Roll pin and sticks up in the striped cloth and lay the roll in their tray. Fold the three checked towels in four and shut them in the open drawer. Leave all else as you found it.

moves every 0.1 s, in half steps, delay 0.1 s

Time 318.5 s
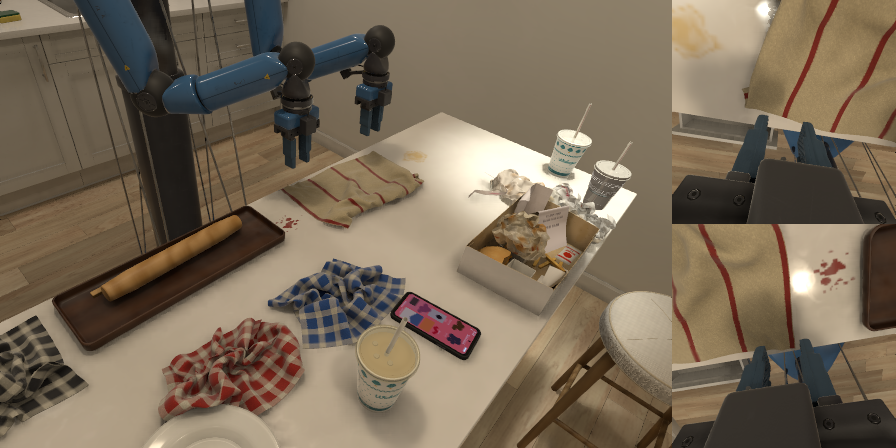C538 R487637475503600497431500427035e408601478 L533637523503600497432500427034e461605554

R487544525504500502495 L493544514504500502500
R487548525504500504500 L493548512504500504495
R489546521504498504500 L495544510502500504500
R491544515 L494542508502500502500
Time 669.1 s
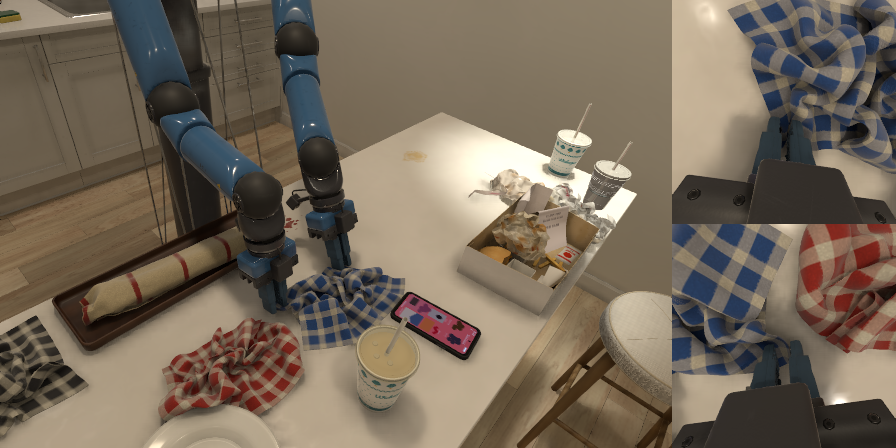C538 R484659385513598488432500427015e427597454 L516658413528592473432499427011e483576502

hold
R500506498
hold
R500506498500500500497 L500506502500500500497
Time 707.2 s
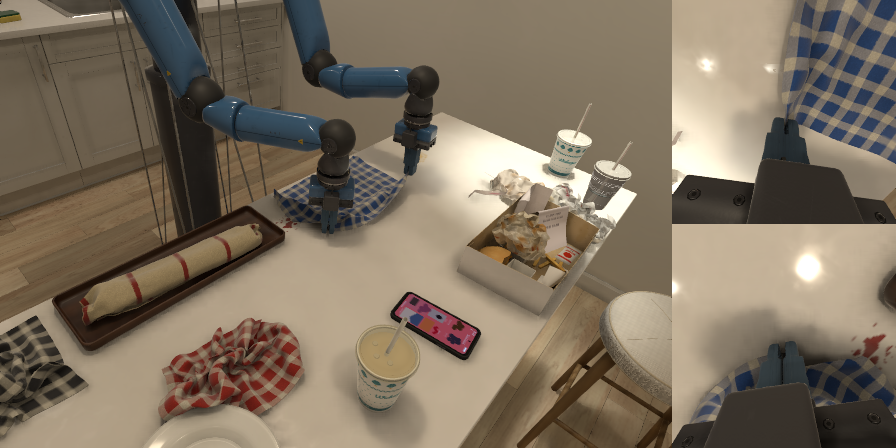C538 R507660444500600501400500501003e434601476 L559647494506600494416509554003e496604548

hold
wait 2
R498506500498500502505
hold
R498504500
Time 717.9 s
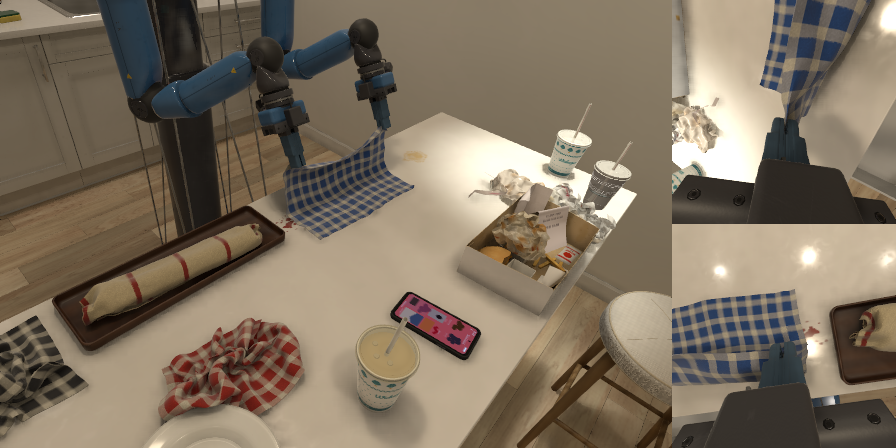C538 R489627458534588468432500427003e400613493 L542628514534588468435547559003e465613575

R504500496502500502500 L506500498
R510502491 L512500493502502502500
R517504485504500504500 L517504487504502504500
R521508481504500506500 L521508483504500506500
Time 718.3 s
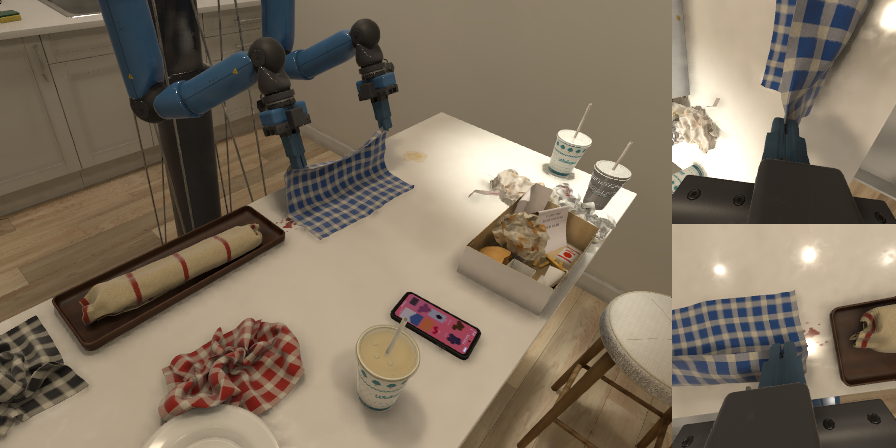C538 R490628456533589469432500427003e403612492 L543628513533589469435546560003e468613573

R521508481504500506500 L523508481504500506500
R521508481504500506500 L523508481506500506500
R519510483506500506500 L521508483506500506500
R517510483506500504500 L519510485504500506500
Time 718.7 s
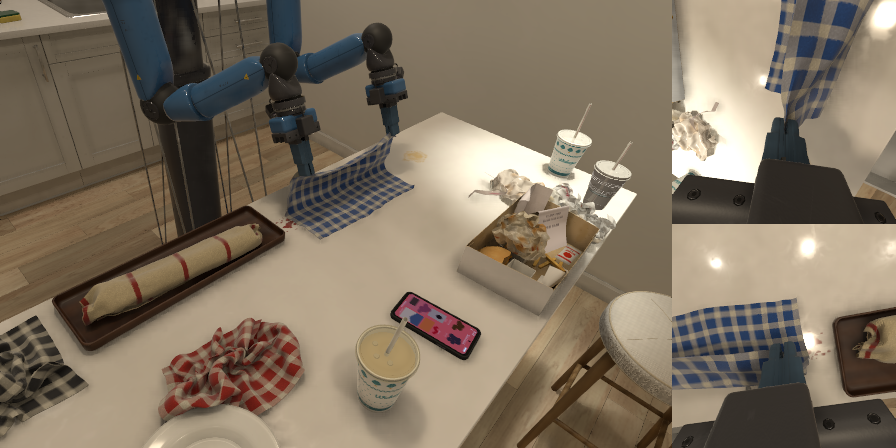C538 R495630452529592473432500427003e410611489 L548630509529592472433540562003e475612567

R517512483504500506500 L517512485504500506500
R517514483504500506500 L517512483506500506500
R517514483506500506500 L517514483506500508500
R517516485508500508500 L517516485506500508500
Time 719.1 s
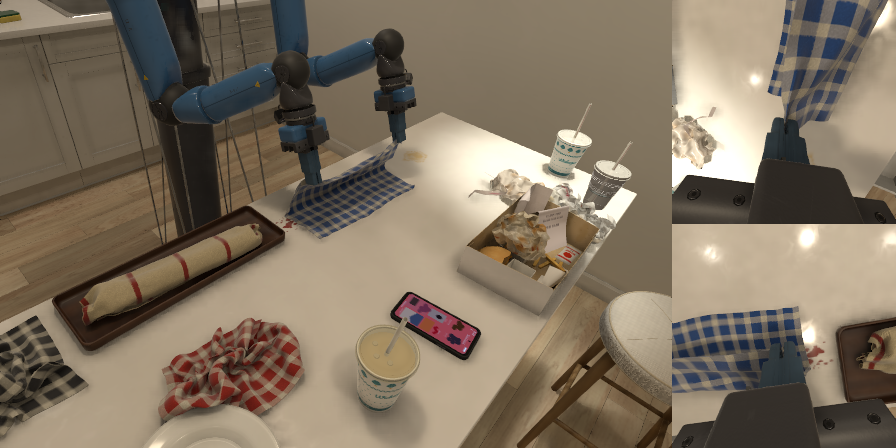C538 R499633448525594477432500427003e416610486 L552633505525594476431534564003e481611562

R517518485506500508500 L517518485506500508500
R517520485506500508500 L515520485506500506500
R515520485506500508500 L515520485506500506500
R513520487506500506500 L515520485506500508500
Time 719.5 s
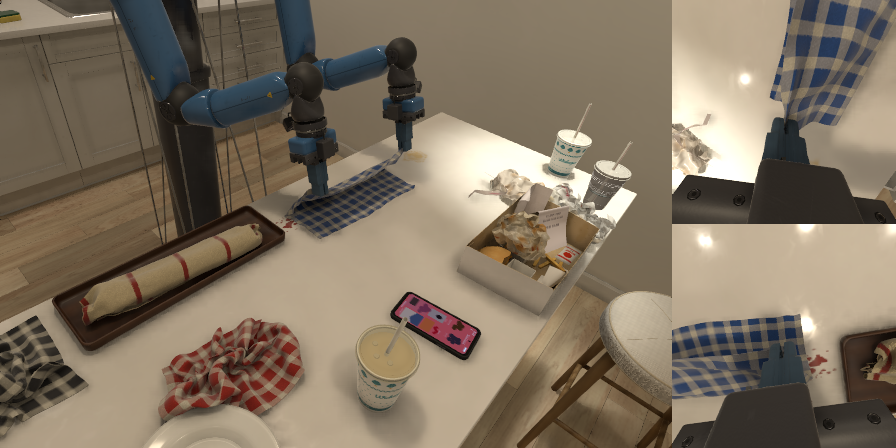C538 R502637445520596481432500427003e421608483 L556636502520596480429528565003e485610559

R513520487506500506500 L513520487506500508500
R513522487506500508500 L513522487508500508500
R513522487506498508500 L513522487508500508500
R513522487508498508500 L511522489506500508500
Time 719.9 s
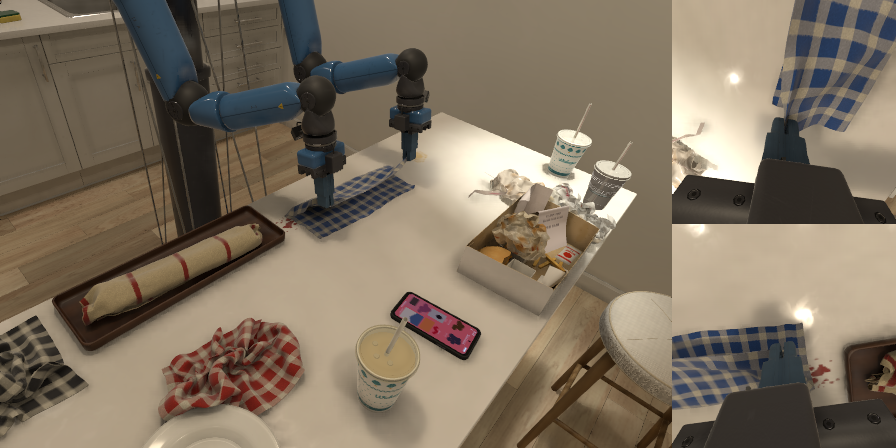C538 R505641442515598486432500427003e426606480 L559641499514598486428520566003e491608555

R511522489508500508500 L511522489506500508500
R509522489506500508500 L511522489508500508500
R508518492506500506500 L508518492506500506500
R506512496504500504500 L504512496504500504500
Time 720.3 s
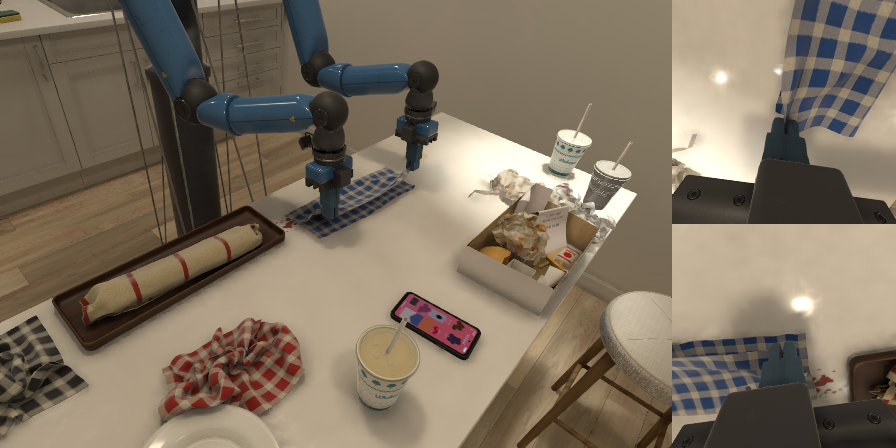C538 R508647439508599493432500427003e432602476 L562647496508599492427511568003e497604550

R502506500 L502506498
hold
R500498500500500500500
hold
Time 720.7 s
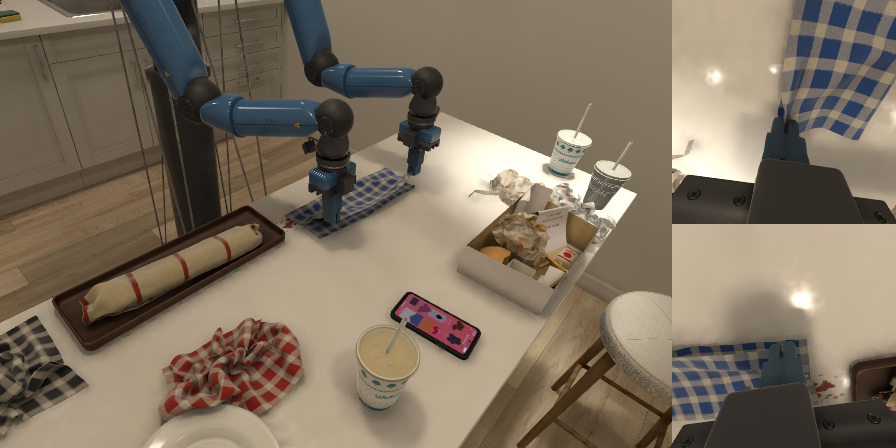C538 R509649439507600494432500427003e433602476 L562648496506600494427509568003e497604549

hold
R500504500502500502500 L500506500500500502500
R498510500 L500510500502500504500
R496516502502500502500 L500514498504500504500
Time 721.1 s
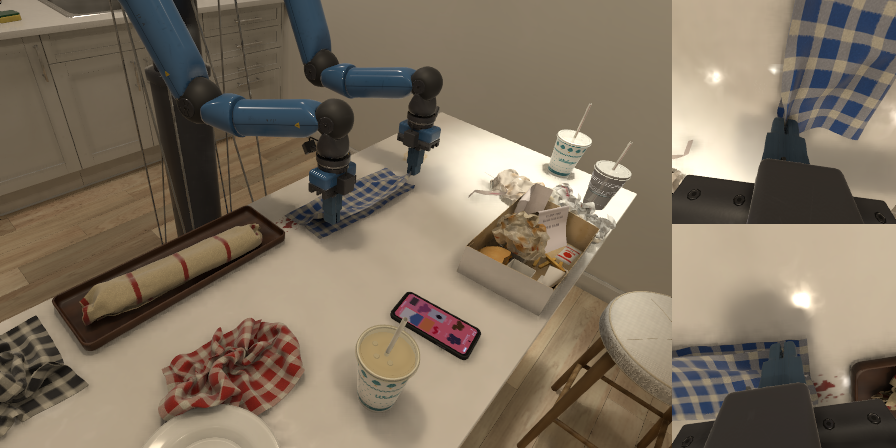C538 R509649439506600495432500427003e434602475 L562649496506600494427509568003e497604549

R496520502502500504500 L498520498504500504500
R496520500504500504500 L498522498502500504500
R496520500504500504500 L498520498502500504500
R496520500504500504500 L498520500504500504500
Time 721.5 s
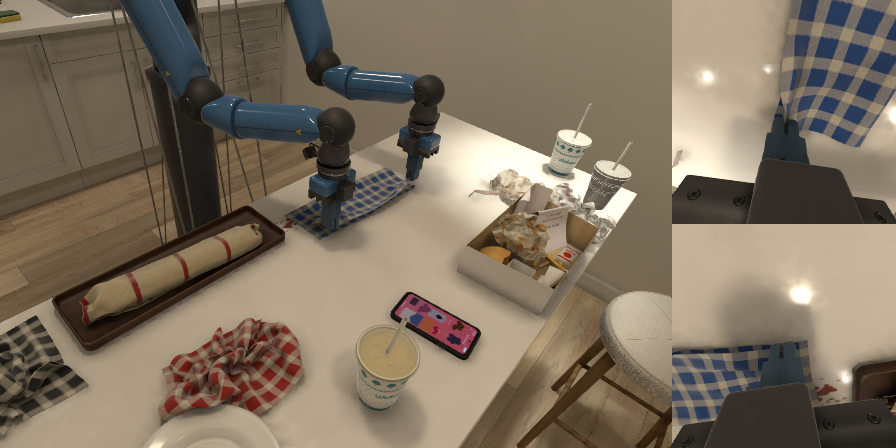C538 R508654439503600497432500427003e434601475 L562654495502600496427504568003e499603547

R496520502504500504500 L498520500504500504500
R496516502502500504500 L498516498
R498510500502500502500 L498510498502500502500
R498504500 L498504500
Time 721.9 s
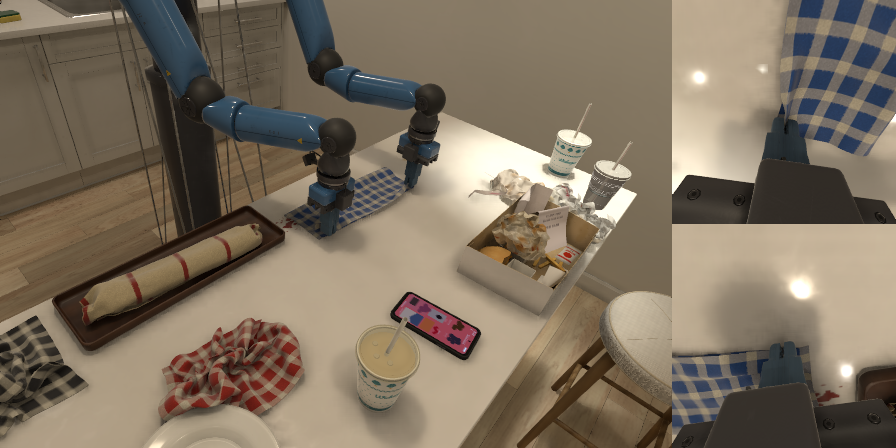C538 R507657439500600500432500427003e435601474 L562657495500600499427501568003e500602546

hold
L500500500
hold
R500500500500500500524 L500500500500500500524
hold
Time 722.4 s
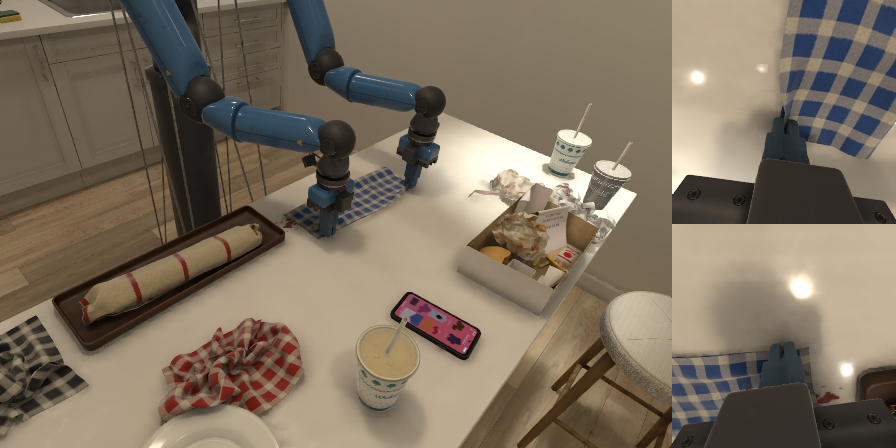C538 R507658439500600500432501427003e435601474 L562658495500600499427500568003e500602546

hold
hold
hold
hold
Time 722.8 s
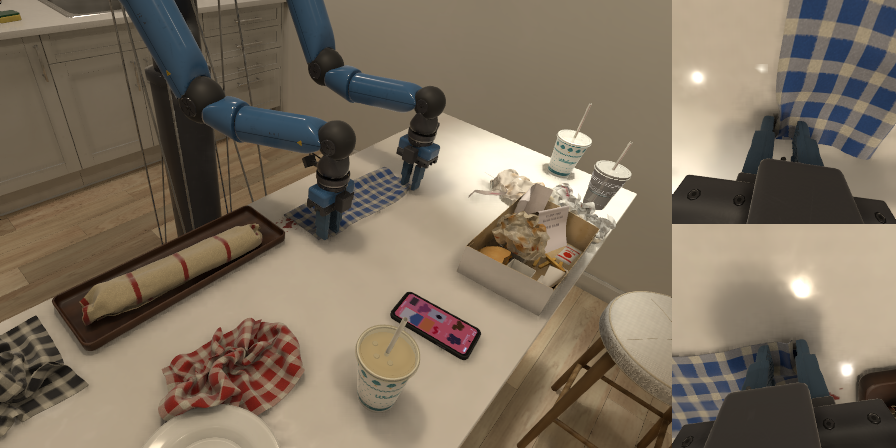C538 R507658439500600500432501427027e435601474 L562658495500600499427500568027e500602546

hold
hold
R500486500500500500503 L502484502500500500503
R500472500500500500524 L502468504500500500524
R498460498 L502460502500498500500
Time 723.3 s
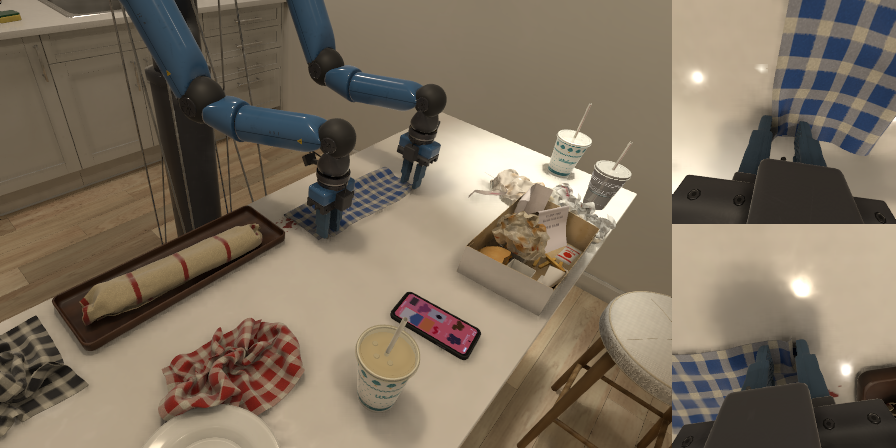C538 R507655439500600500432501427031e435600474 L562655495500600499427500568027e500602546

R496458496500496500500 L500458502500494500500
R494464496500486498500 L496462500498482500500
R492472494500476496500 L490470497498472498500
R488478493500472494500 L484476495498468498500
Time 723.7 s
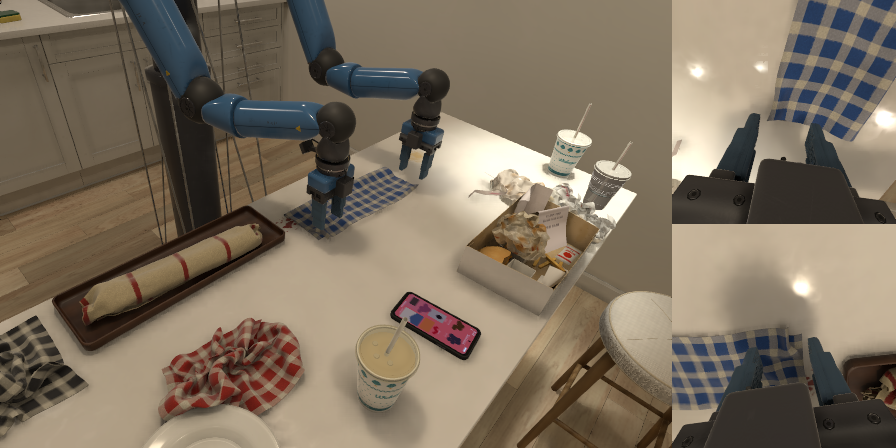C538 R506647438502600500439502420051e434601474 L561647495501600498419502558051e500602546

R486482493500472494500 L476478493498468500500
R483484491500472494500 L471480492498468500500
R481484491500470494500 L468482492498468498500
R481486491500470494500 L467484490496468498500
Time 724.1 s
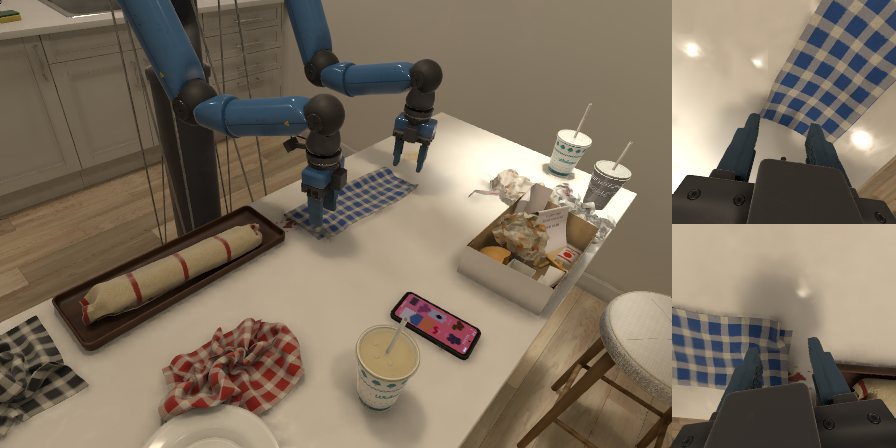C538 R503644437507600501456504410051e431602474 L556643494502600497408503539051e498603547

R479488489500472494500 L465488490496470500500
R479488489502472494500 L465490490498468500500
R479490491502472494500 L467492490498468498509
R479492491500472494500 L469494490498468500500
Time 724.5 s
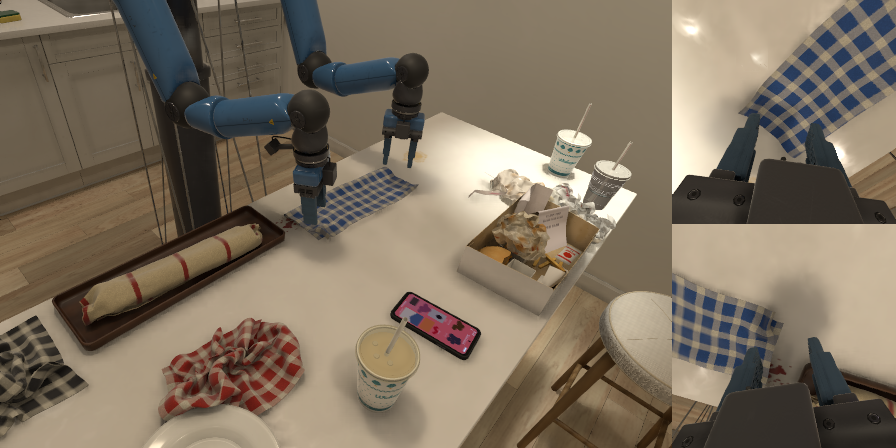C538 R498641434512599504480506402051e427604473 L548640491504600495401505512051e492606548

R482492493500472494530 L471494490498468500500
R484490493500472494500 L473496489498468502500
R484492495500472494500 L473498491498468502500
R486492493498472494500 L473496489498470502500
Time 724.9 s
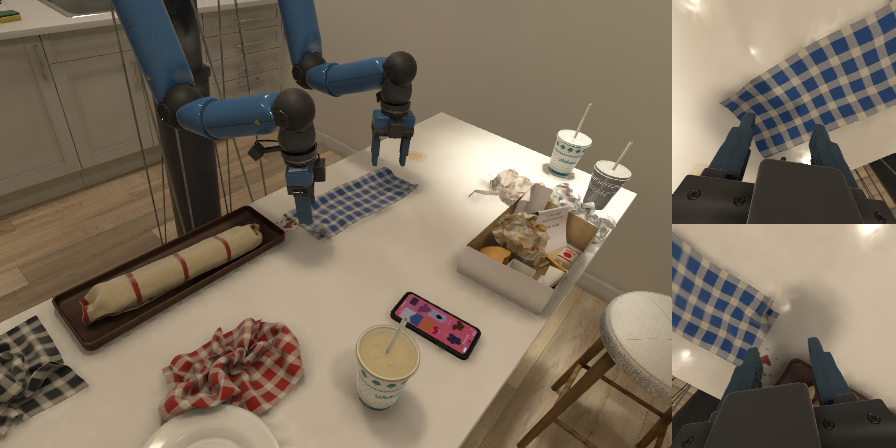C538 R494639432515599506502506400051e423605473 L542639489505600495401504487060e489606548

R486492495498470494500 L475496489498470502500
R486492495498470492500 L475498489498468502500
R484492495498472494500 L473498489498468502500
R484492495498472494500 L473498489498468502500
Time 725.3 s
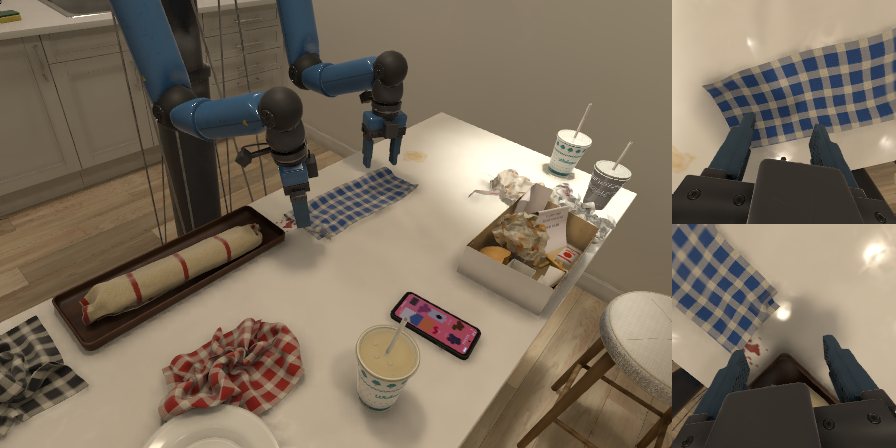C538 R491638431519598508525504403081e421606473 L536639486505600495407503464060e487607548

R486494495498472494500 L473498489498468502500
R486496497500472494500 L473498489498468502500
R486494497500472494500 L475498489498468502500
R486494495498472494500 L475498489498468502500
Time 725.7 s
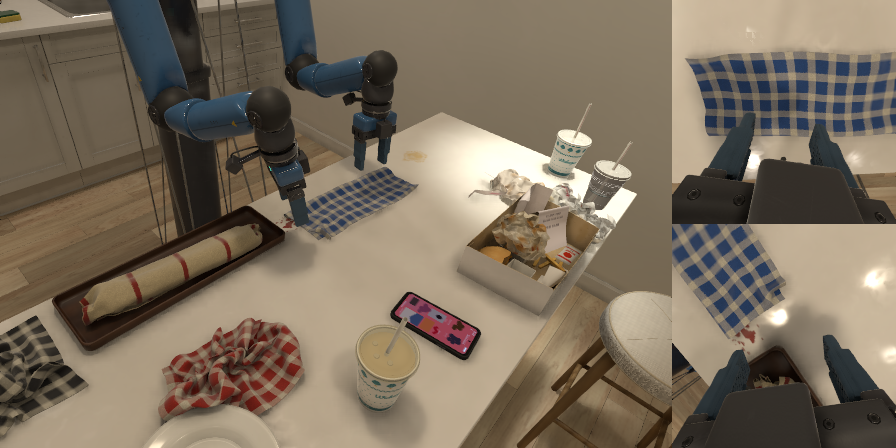C538 R488636430521597512545501411081e419607472 L531638484505600495419501442060e484607548

R488496497498472494500 L475498487498470502500
R490498499498478496500 L479500489498476502500
R492498498498484496500 L486500493500482502500
R496500500500492498500
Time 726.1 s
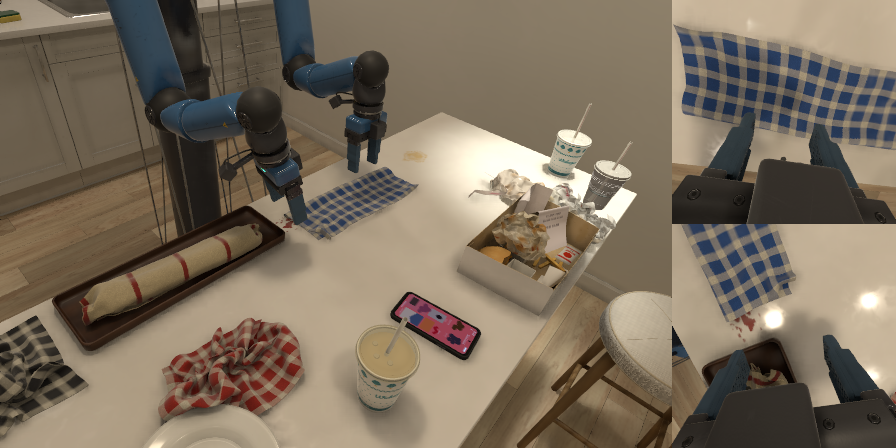C538 R486636430523596514560497420081e417607472 L526638482505600495432499427060e483608548

L498498500500498500500
hold
L500500500
L500502500500500500495
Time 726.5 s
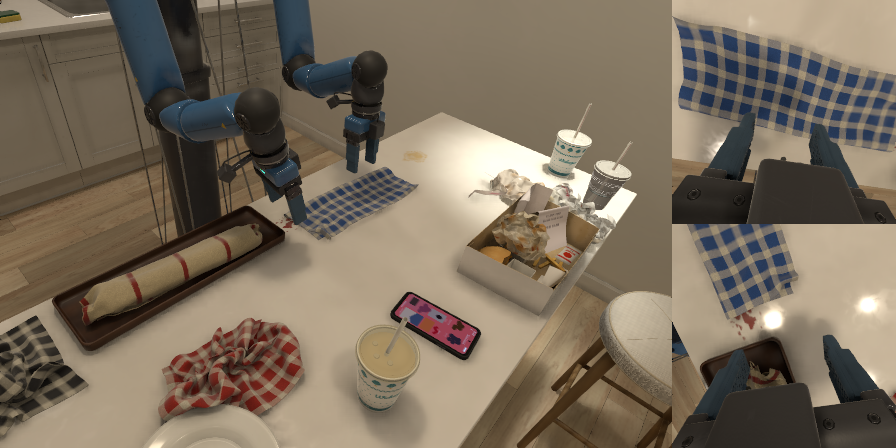C538 R486636430523596514561498420081e417607472 L526638482505600495432499426060e483608548

L498508494498500498500
L497518488496502496500
L495530482494504494495
L493538480494504492500
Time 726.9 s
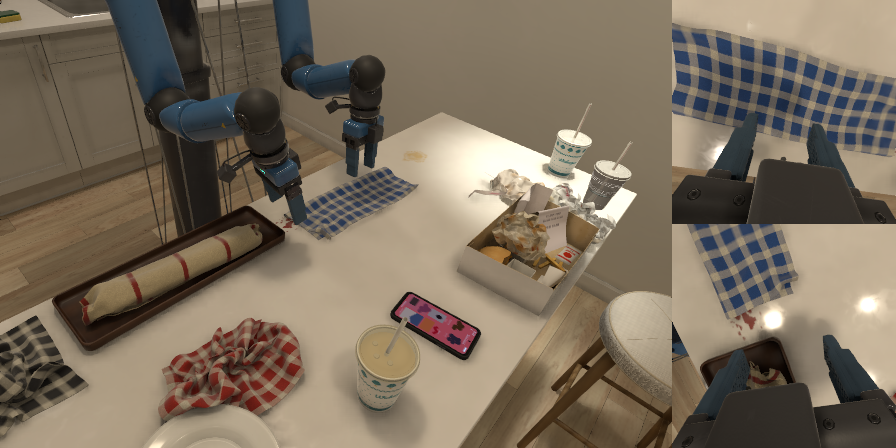C538 R486636430523596514561498420081e417607472 L525642479507599492431499427050e482608549

L493538480492504492500
L495534482492502492500
L497532486494502492500
L499528490494502492500
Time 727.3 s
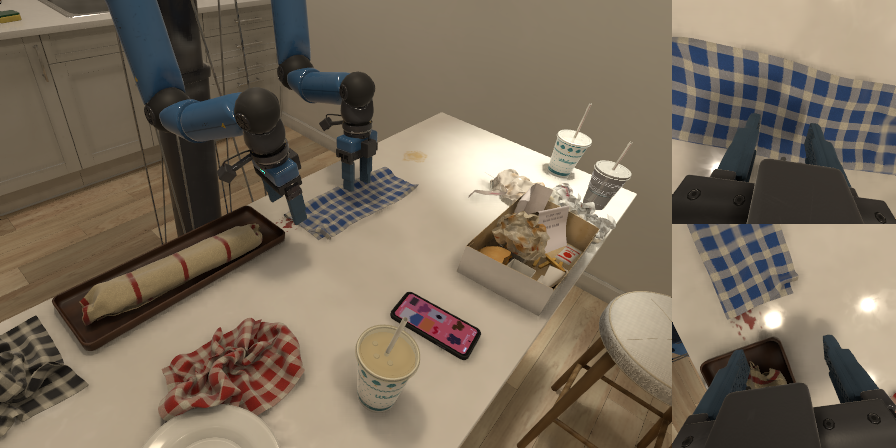C538 R486636430523596514561498420081e417607472 L524650475513598487430500429050e479609551

L500526494496502496500
L500524496
L500520498
L500518498
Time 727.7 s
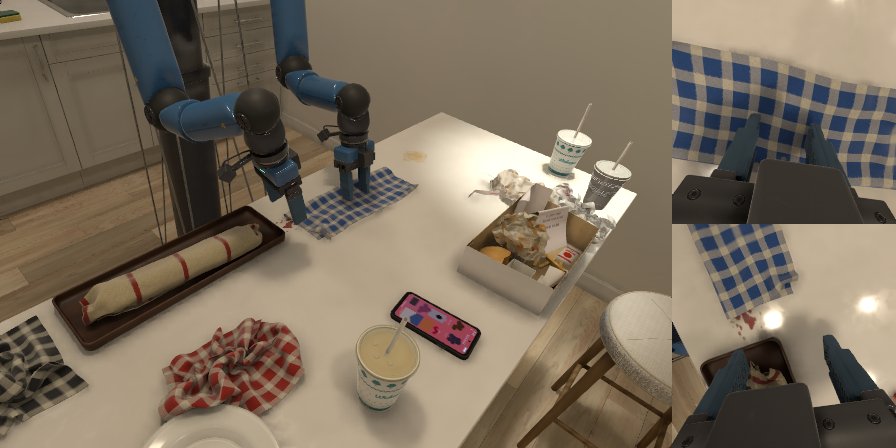C538 R486636430523596514561498420081e417607472 L524655474514598485429500430050e478610552

L500514498
L500508500
hold
hold
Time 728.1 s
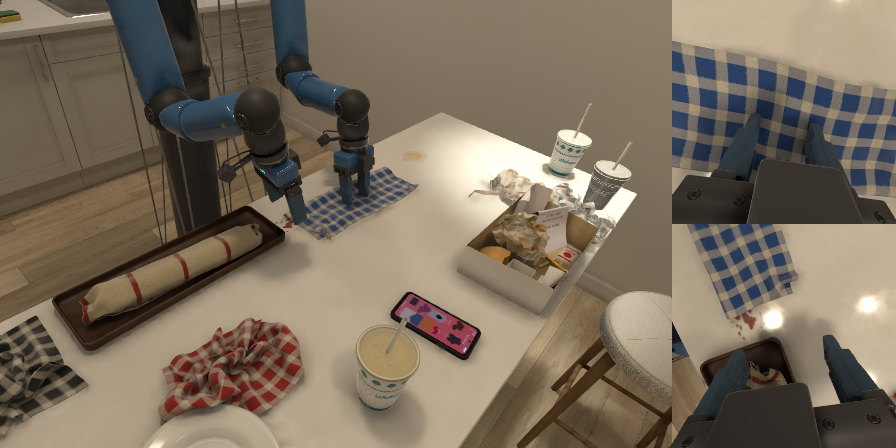C538 R486636430523596514561498420081e417607472 L524658474514598485429500430050e478610552

hold
L500502500
hold
L500504500
L500504500
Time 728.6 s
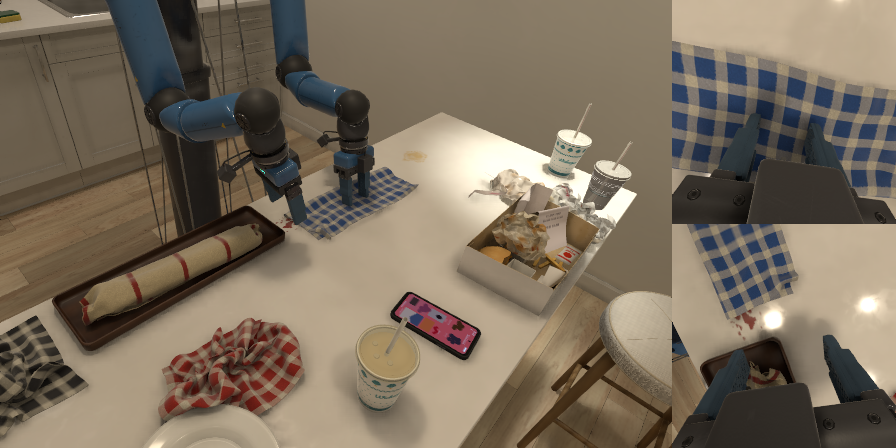C538 R486636430523596514561498420081e417607472 L525659474514598485429500430050e478610552

hold
L500504500
L500504500500500500495
hold
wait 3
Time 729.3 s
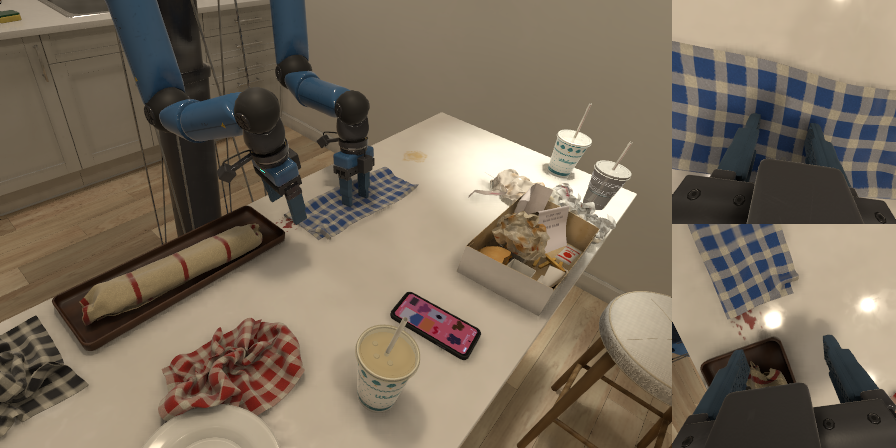C538 R485636430523596514561498420081e417607472 L525659474514598485429500429046e478610552

L500504500500500500497
hold
hold
L500504500500500500495
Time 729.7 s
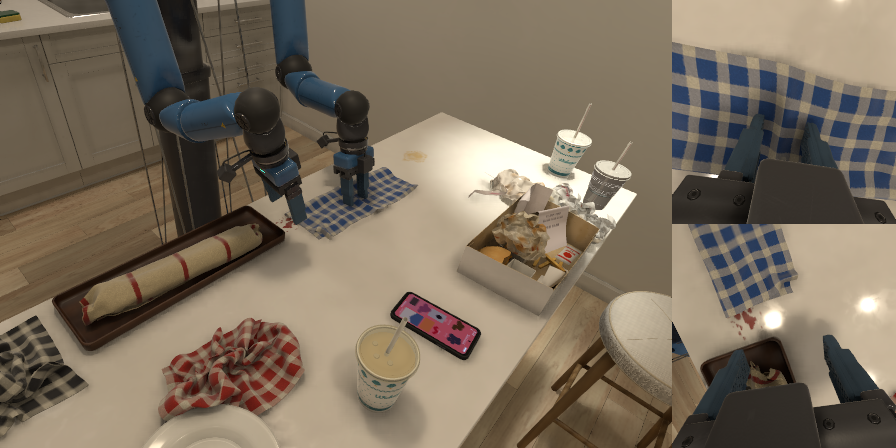C538 R485636430523596514561498420081e417607472 L525659474515598485429500429042e478610552

hold
L500504500500500500497
hold
hold
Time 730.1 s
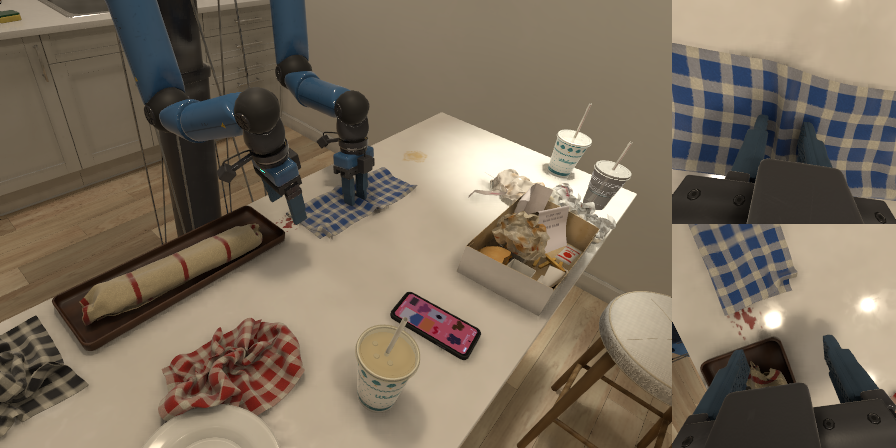C538 R485636430523596514561498420081e417607472 L525659474515598485429500429034e478610552

hold
L500504500500500502495
hold
L500504502500500500497
hold
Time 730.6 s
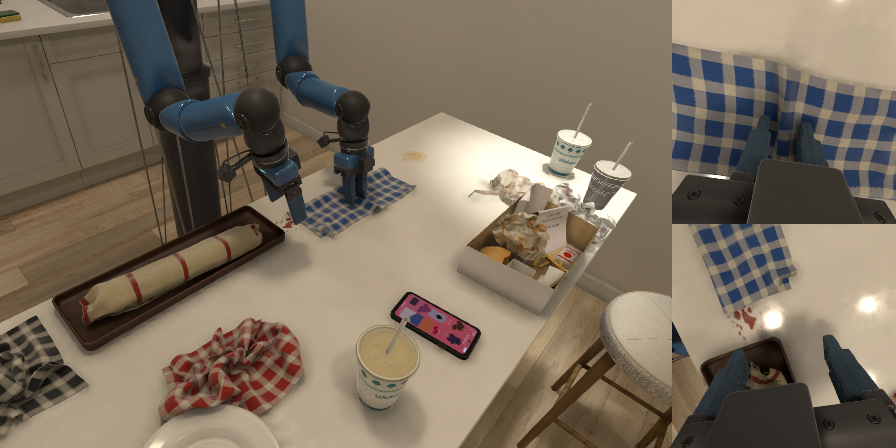C538 R485636430523596514561498420081e417607472 L525659474514598485429500429027e478609552

L498504500500500500495
hold
L500504500500500500497
L500506500500500500490
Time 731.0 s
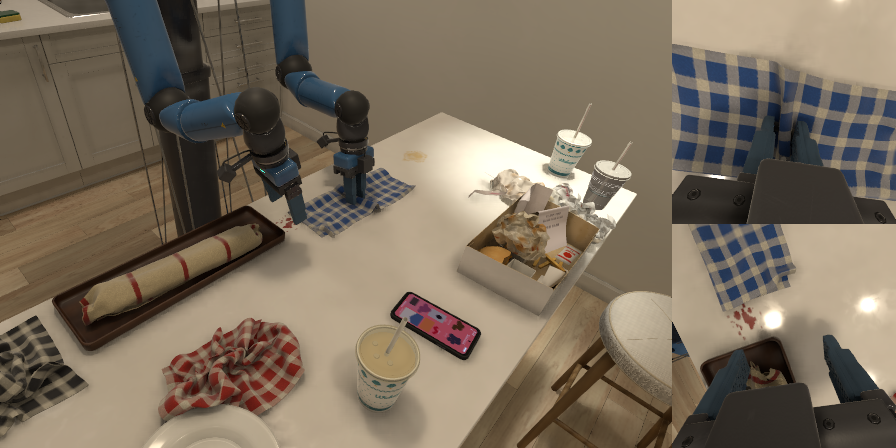C538 R486636430523596514561498420081e417607472 L525659474515598485429500429019e478610552

L500504502500500500495
hold
L498506500500500500497
hold
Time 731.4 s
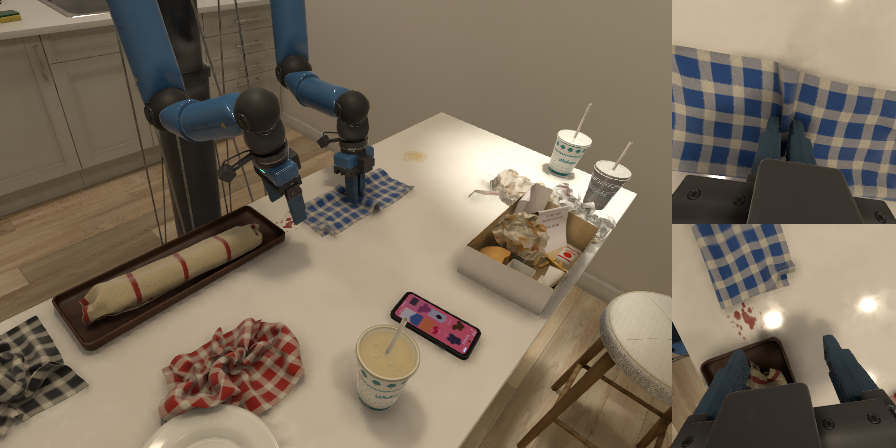C538 R486636430523596514561498420081e417607472 L525659474515598485429500429014e478610552

hold
L500504502500500502497
hold
L500506500
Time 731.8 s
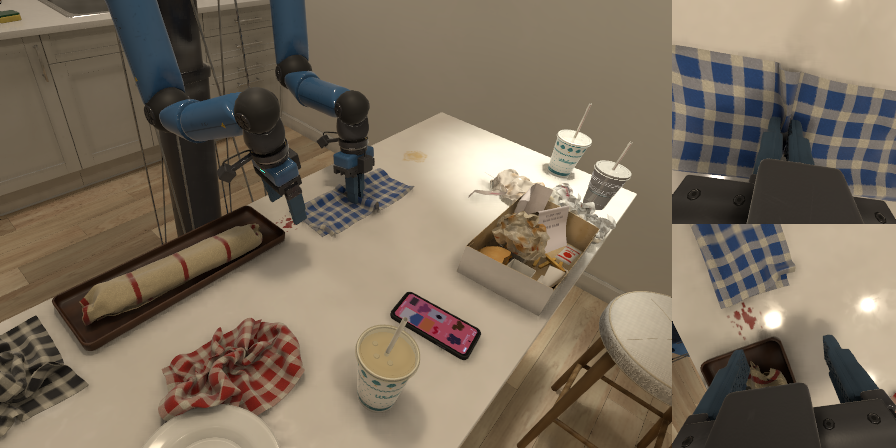C538 R485636430523596514561498420081e417607472 L525659474514598485429499429009e478610552

hold
hold
hold
hold
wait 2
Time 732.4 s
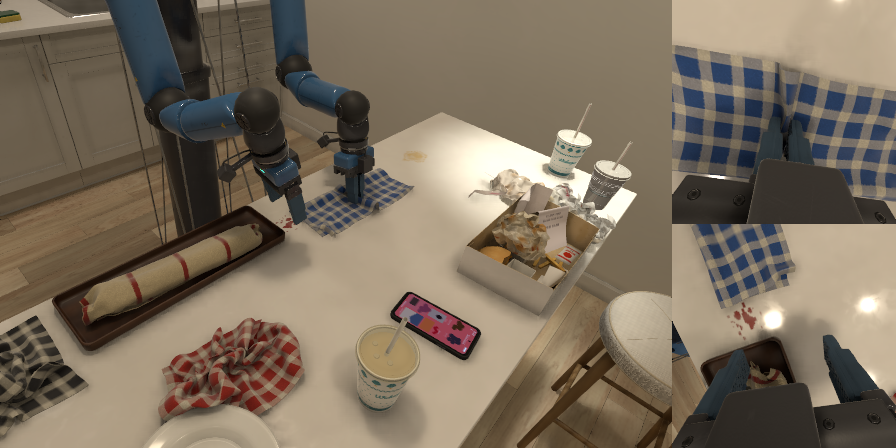C538 R485636430523596514561498420081e417607472 L525659474514598485429499429009e478610552

L500504500
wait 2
L500494500
L498484502
L498472502500500500497
L498462502
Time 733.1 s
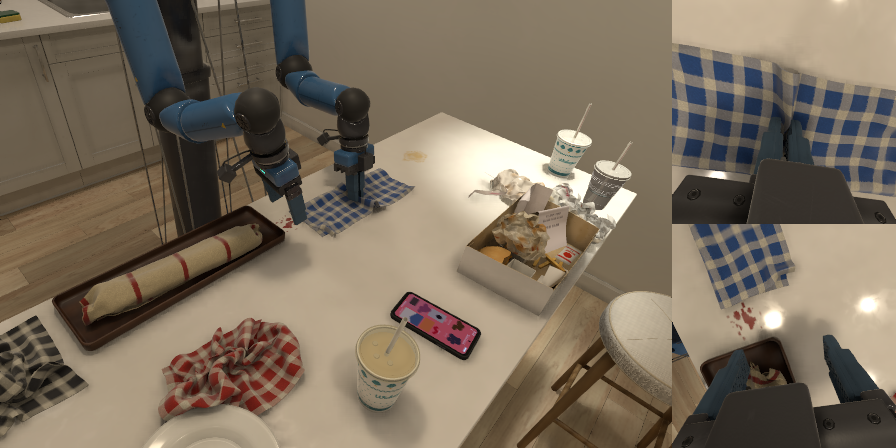C538 R486636430523596514561498420081e417607472 L524655474514598485429499429009e478610552

L498458502
L500458500
L500458500498500498500
L500456500498500498497
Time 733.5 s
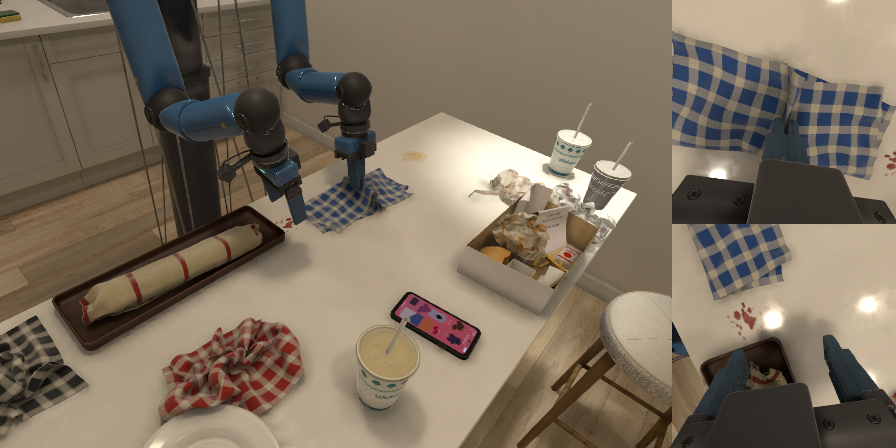C538 R486636430523596514561498420081e417607472 L524647474514598485429499429003e479609551

L500458500498500498500
L502458498498500498500
L500458500498500498505
L500458500498500496500
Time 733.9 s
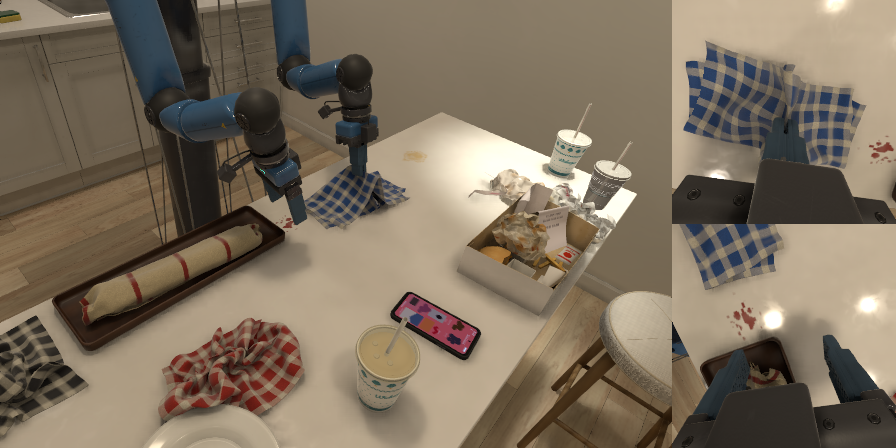C538 R486636430523596514561498420081e417607472 L524637474516597482429499429002e480609550

L500458500
L500458500498500498500
L502456498496500496500
L504458498494500494500
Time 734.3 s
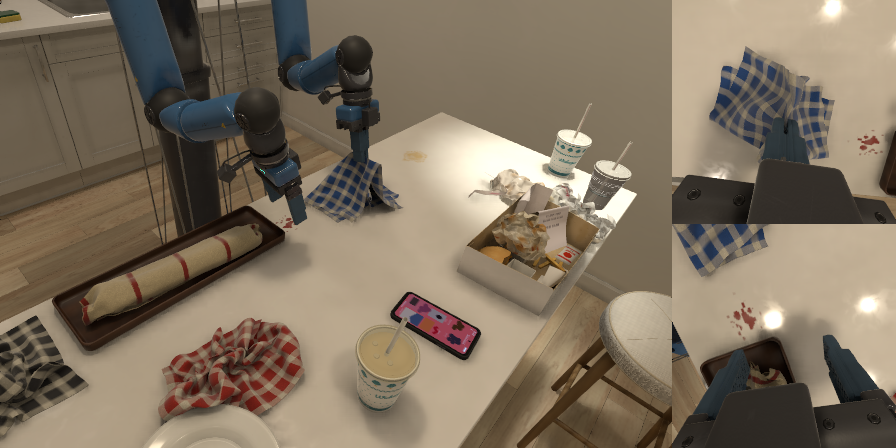C538 R486636430523596514561498420081e417607472 L525627474519596480429499429002e480608548

L502458498494500492500
L502458498494500492500
L502456498492500492500
L504458498492500492500
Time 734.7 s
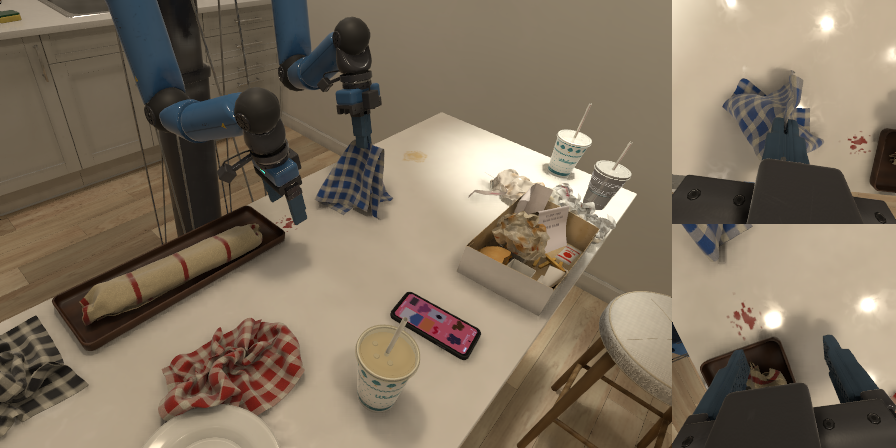C538 R486636430523596514561498420081e417607472 L525618473524594475429499429002e481608547

L504466498496500494500
L502476500498500496500
L500488500498500498500
L500496500
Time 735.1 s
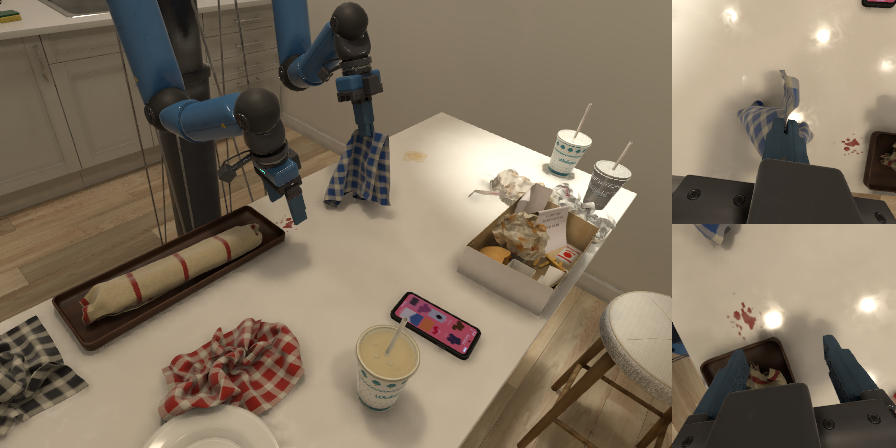C538 R486636430523596514561498420081e417607472 L526612473527592472429500429002e481607546

hold
hold
hold
hold
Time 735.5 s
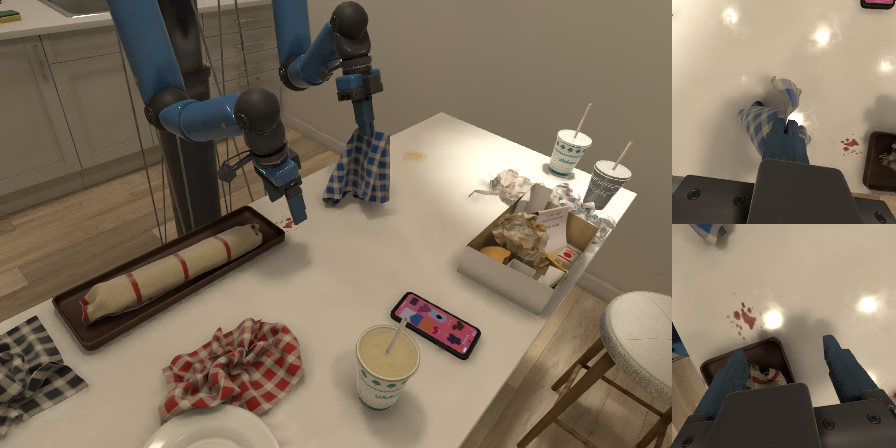C538 R486636430523596514561498420081e417607472 L526612473527592472429499429002e481607545

hold
hold
hold
hold
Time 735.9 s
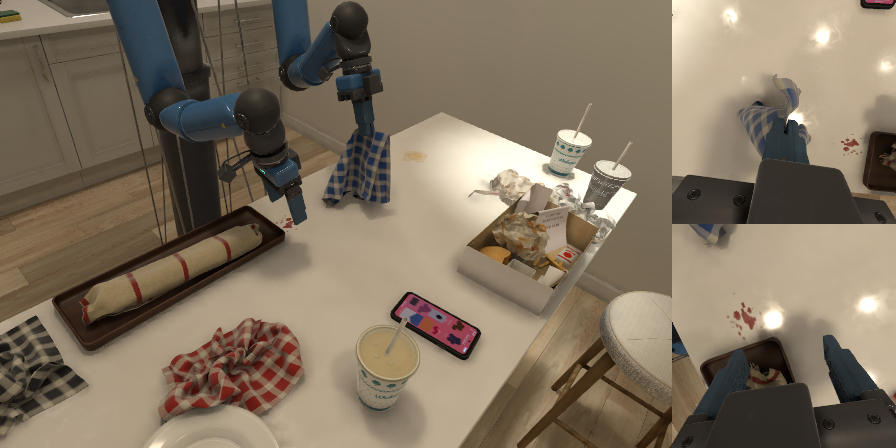C538 R486636430523596514561498420081e417607472 L526612473527592472429499429002e481607545

hold
hold
hold
R500498504504498496514
